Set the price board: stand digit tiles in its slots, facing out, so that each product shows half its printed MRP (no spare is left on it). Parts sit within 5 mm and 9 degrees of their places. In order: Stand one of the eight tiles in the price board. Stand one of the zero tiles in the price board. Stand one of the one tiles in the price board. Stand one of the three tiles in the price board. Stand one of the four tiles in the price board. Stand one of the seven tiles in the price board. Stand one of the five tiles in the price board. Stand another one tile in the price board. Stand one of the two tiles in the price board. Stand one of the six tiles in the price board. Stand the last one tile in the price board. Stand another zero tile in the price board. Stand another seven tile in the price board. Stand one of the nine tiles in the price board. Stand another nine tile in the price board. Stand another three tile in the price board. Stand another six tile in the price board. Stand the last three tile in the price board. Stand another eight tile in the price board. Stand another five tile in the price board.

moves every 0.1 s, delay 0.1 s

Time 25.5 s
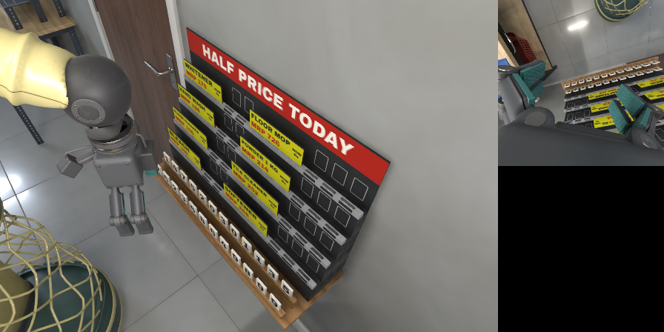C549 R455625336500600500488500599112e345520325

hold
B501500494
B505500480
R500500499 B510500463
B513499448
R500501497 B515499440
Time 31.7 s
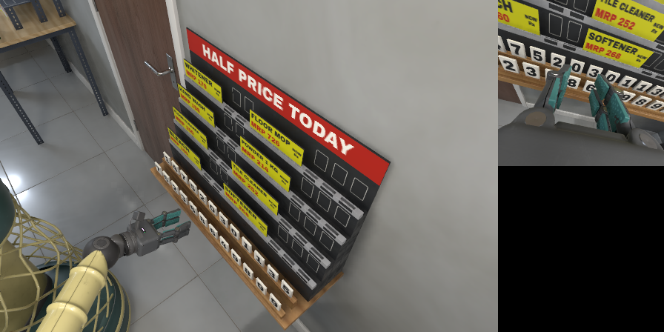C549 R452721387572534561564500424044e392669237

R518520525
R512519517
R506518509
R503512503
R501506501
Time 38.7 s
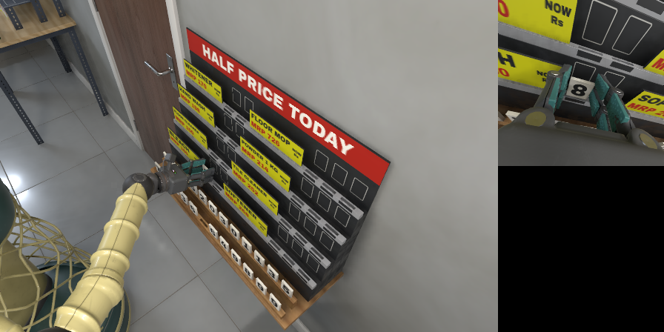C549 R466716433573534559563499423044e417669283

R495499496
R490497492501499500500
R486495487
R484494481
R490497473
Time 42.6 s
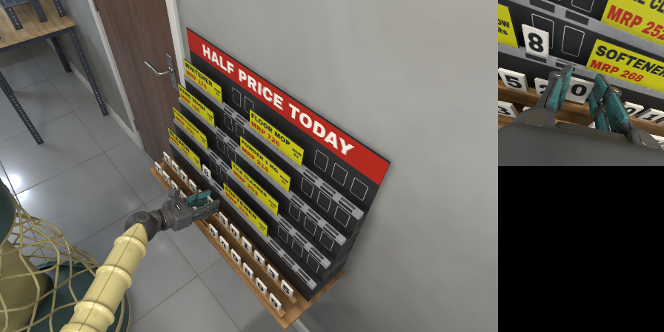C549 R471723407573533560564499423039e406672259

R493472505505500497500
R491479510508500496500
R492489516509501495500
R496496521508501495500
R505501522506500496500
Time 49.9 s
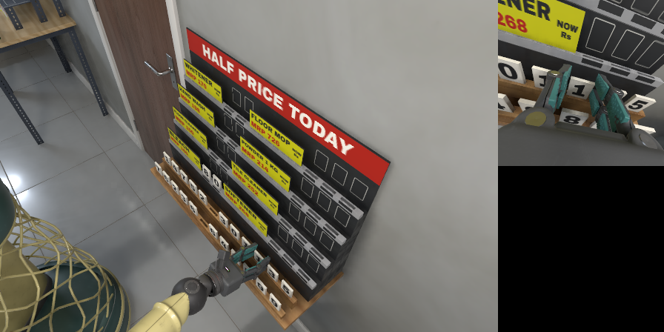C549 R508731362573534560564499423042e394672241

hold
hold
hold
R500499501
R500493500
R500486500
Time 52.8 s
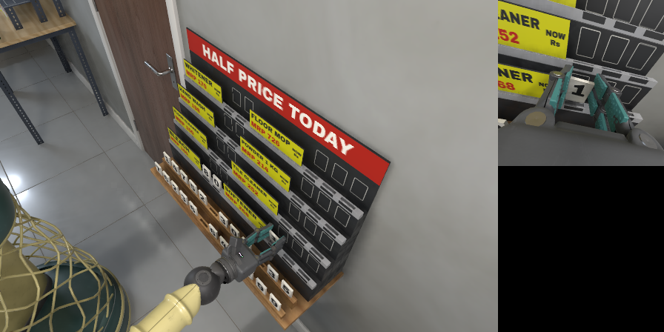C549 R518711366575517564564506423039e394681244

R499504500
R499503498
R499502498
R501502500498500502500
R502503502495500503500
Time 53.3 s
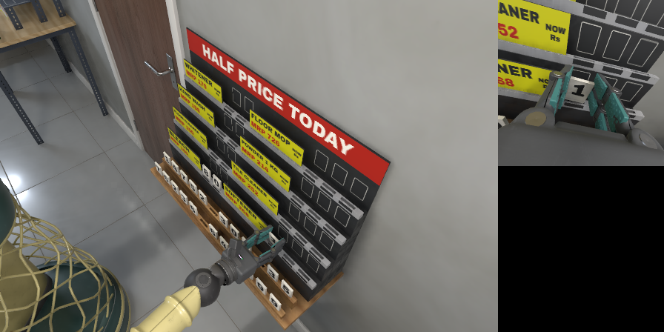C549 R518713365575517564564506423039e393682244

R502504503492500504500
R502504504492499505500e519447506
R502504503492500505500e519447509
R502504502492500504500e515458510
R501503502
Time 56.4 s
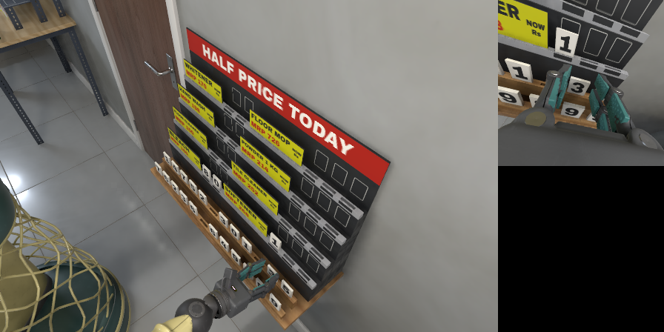C549 R513726347573533560564499423044e390666234

R506509505
R508510506
R507509507
R505505506
R503501503
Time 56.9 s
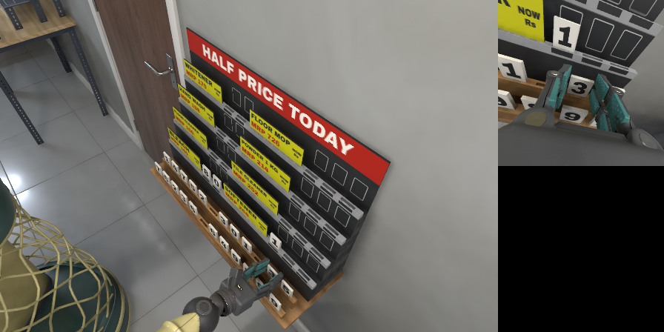C549 R516731350573533560564499423044e392670238

R502500501
R501500501
hold
R500500500500500500486
R500499500
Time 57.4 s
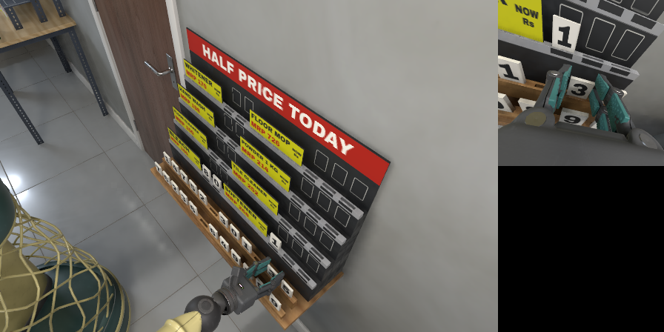C549 R517731350573533560564499423044e393671239

hold
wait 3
R500499500
R500493500
R500486500
R499476500
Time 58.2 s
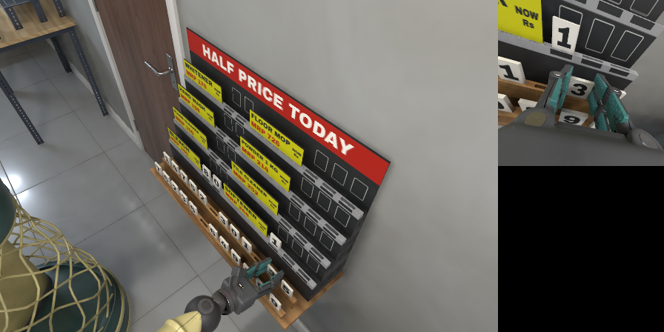C549 R517730350573533560564499423039e393670239

R498469499
R499465498502500499500
R500466498505499498500
R504475498508499496500
R510484498509500495500
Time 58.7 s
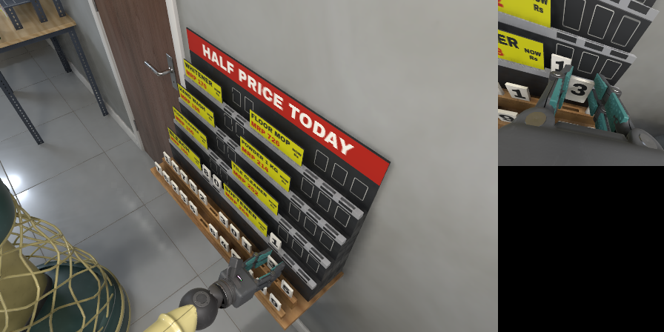C549 R516714349573530561564501423039e393660235

R515494503508501495500
R519500510507501495500
R518503513
R515504512
R509502508
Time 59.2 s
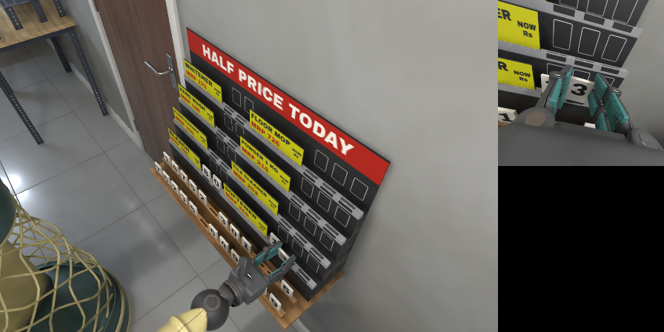C549 R524710352575517564564506423039e391678240

R504501505
R502500502
hold
hold
hold
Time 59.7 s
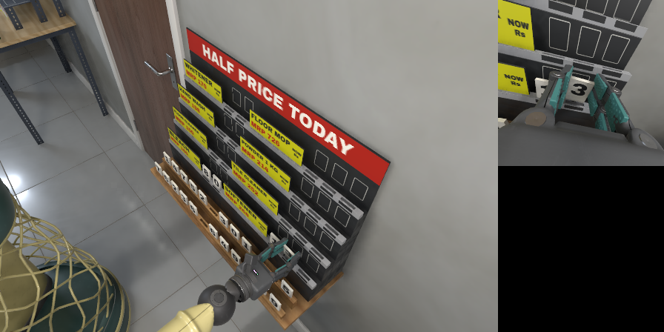C549 R527711354575517563564506423039e393679243

hold
R500501500
R500503500
R500505500
R499504499
R499502499
R500502500498500501500
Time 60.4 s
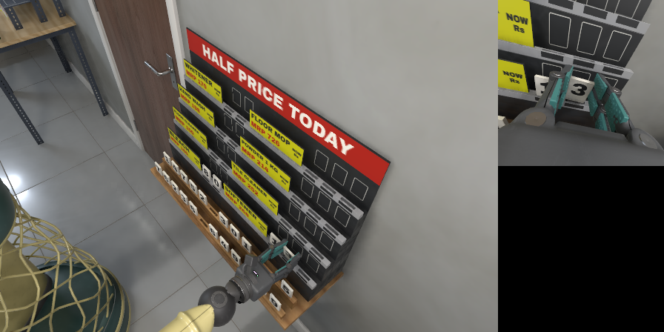C549 R527712354575517564564506423039e393681243

R501503501496500503500
R502504503493500504500
R502504504492499505500
R502504504492499505500
R502504502492500504500
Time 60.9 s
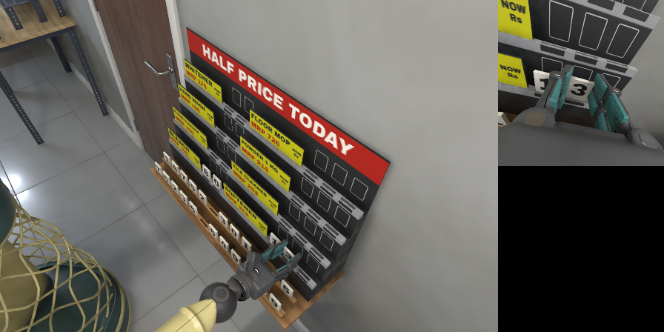C549 R528714355574525562564502423039e398669244

R501503501494500503500
R500503501497500502515
R500502500499500500505
R500501500
hold
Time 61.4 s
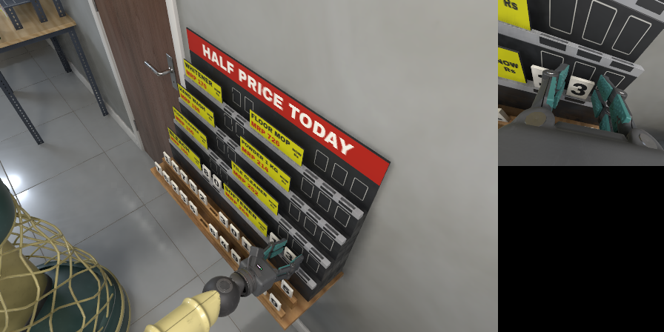C549 R528716356573533560564499423054e402657247

hold
hold
hold
hold
R495498497500500501500
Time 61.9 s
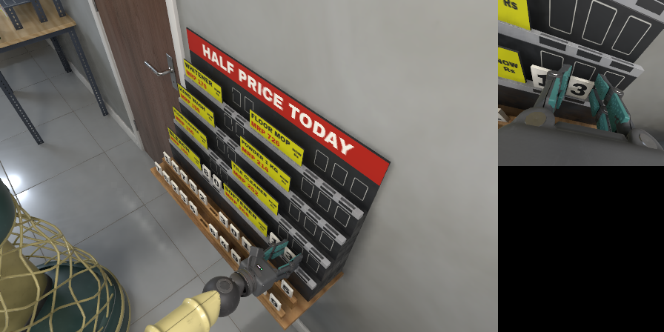C549 R528716356573533560564498423044e402657247

R490496493
R484494488
R478495488e488489482
R470496495e486491481
R464499506e487497484
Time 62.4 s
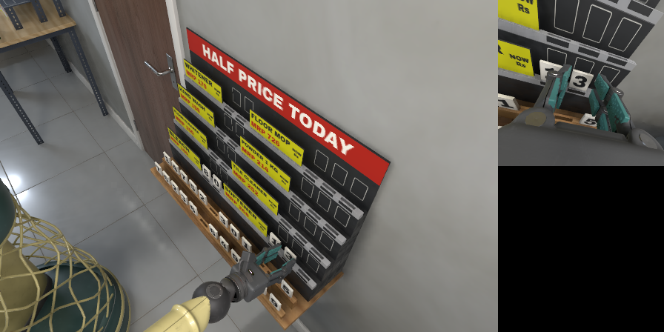C549 R522714351573534560564499423044e398653241

R459503516e489504488
R457507523
R457507527
R457507527
R458508526
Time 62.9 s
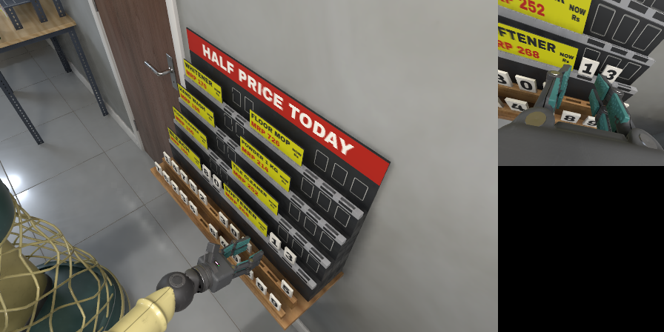C549 R500716360573534560564499423044e393655235

R459509526
R465512523
R471516520
R480520513
R489523507
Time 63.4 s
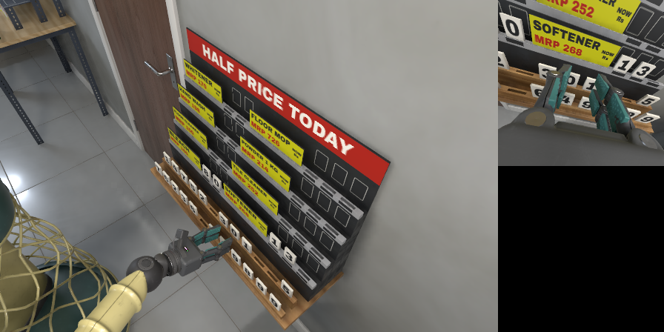C549 R480722372573533560564499423044e392663235

R496521503
R499517501
R500512500
R500506501
R500502501
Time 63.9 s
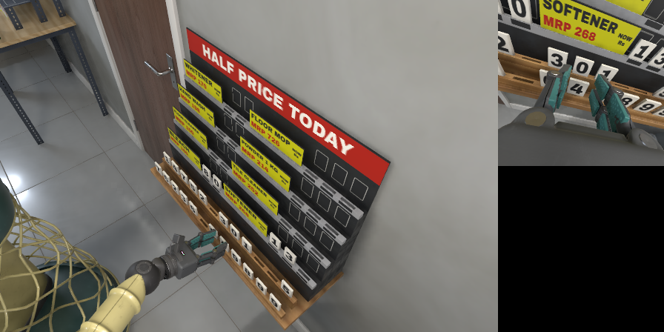C549 R477732374573533560564499423044e390672236

hold
hold
R501503502
R503506503
R506509505
R508510506
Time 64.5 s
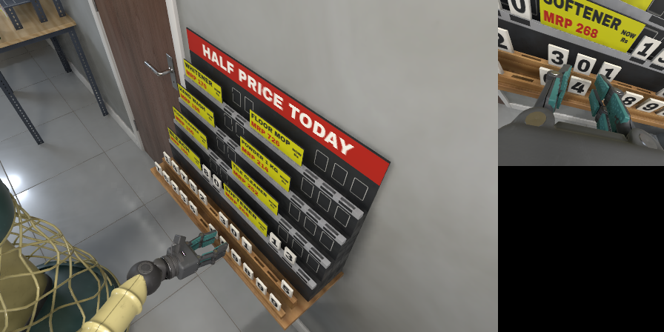C549 R478734374573533560564499423044e390674237

R507508507
R506505505
R504502503
R502500502500500500486
hold
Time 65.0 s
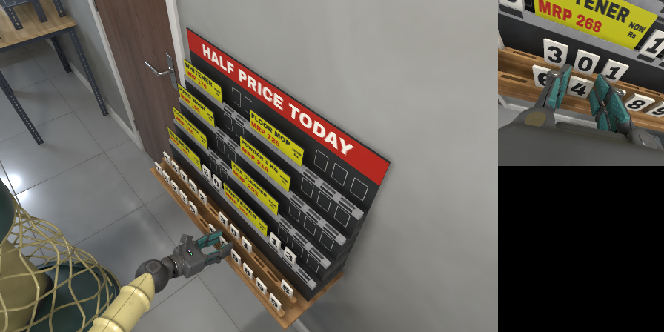C549 R481737377573533560564499423044e392677241

hold
R500500500
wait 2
R500499500
R500493500
R500486500
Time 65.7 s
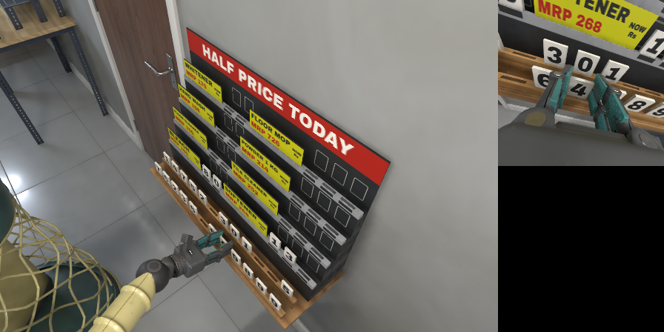C549 R481737377573534560564499423039e393677241

R500477500
R500470501e507470497
R502466499
R505467495
R516472486501500500500
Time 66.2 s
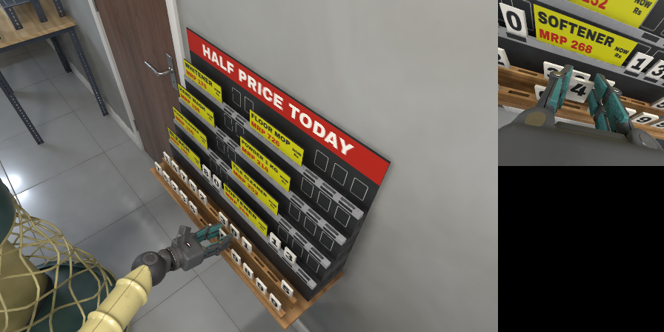C549 R482724377573533560564499423039e395665239

R526479477502500499500
R536485468504500498500
R542490462505500497500
R545493458506500496500
R547493457506500496500
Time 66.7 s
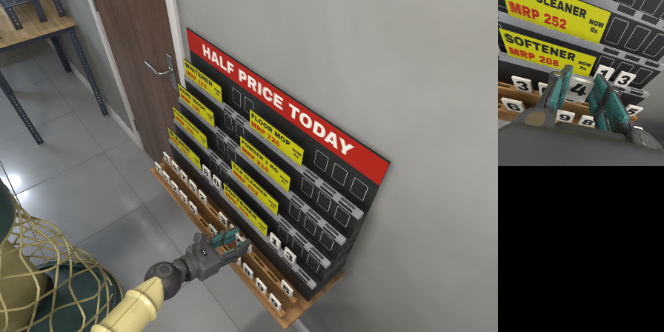C549 R497714364573529562564501423039e391661234

R546493458506501496500
R544494460506501497500
R541495467504501497500
R538496476503501498500
R533499490
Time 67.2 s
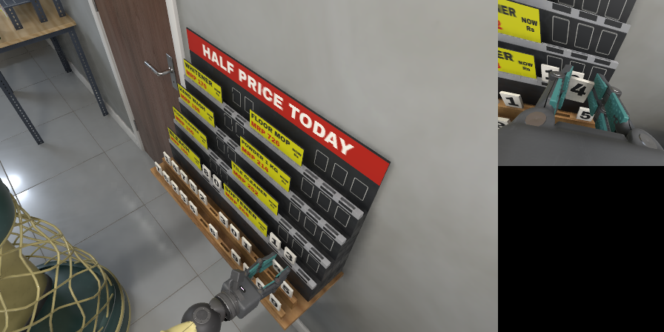C549 R521710342574519564564505424039e387675233

R528501502501501499500
R521502510
R516501512
R509500509
R504500505
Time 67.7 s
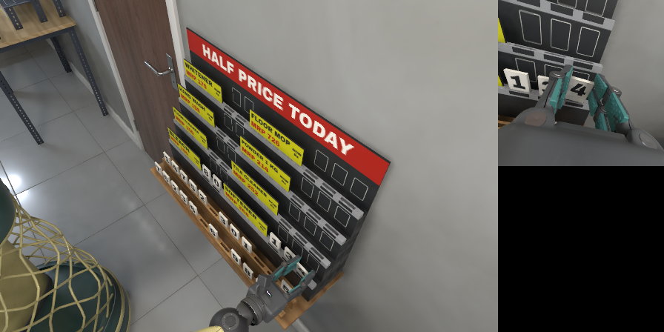C549 R535711342575517564564506423039e393679242

R501500502
hold
hold
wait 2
R500501500
R500503500
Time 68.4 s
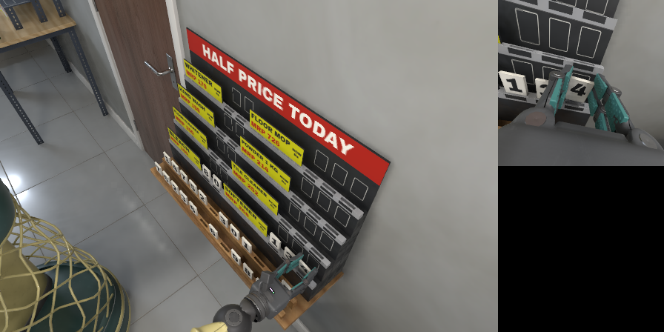C549 R536711343575517563563506423039e394679244

R499504499
R499503498
R499502498
R500503500498499502500
R501503502495499503500
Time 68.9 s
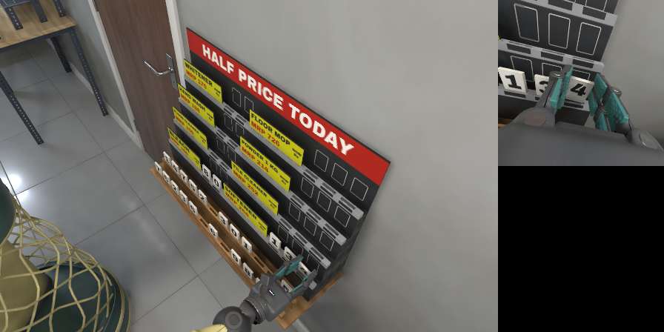C549 R536712342575517563564506423039e393680243

R502502503493500504500
R502503504492500505500
R502504504492500505500
R502504503492500504500
R502503501494500502500
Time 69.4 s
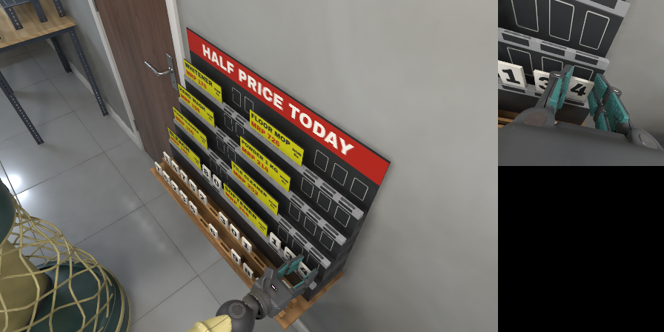C549 R537715344573529562564502423039e400663245

R501502500497500501514
R500501500499500501505
hold
hold
hold
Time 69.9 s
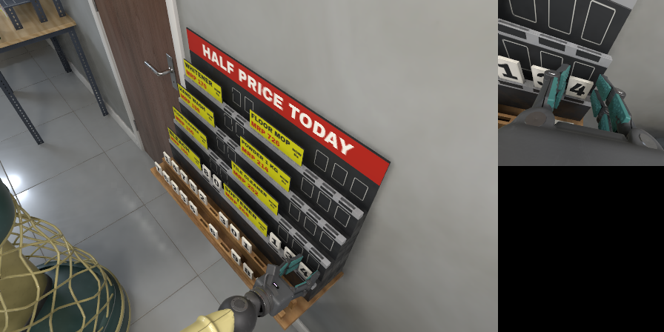C549 R537716344573534560564499423044e402656247

hold
hold
hold
hold
hold
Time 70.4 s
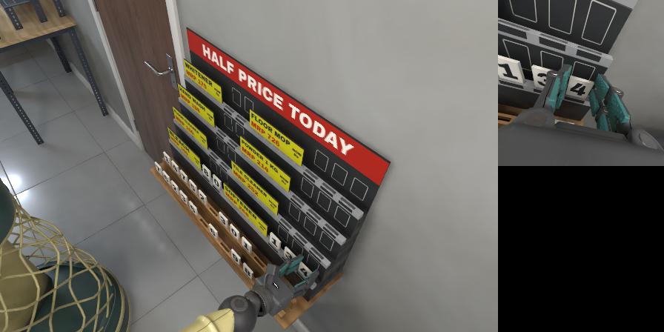C549 R537716344573534560564499423044e402656247

R495498497
R489496492
R483493489
R477493491
R470495502
